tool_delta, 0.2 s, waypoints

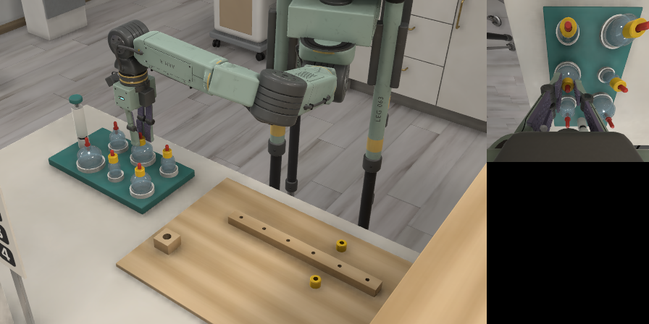R -243 789 1214, 0 100 0, -60 0 -80, 21. Camera 883, 0 58 81, 100 0 0

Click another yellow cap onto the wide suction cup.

R500500502500500500515
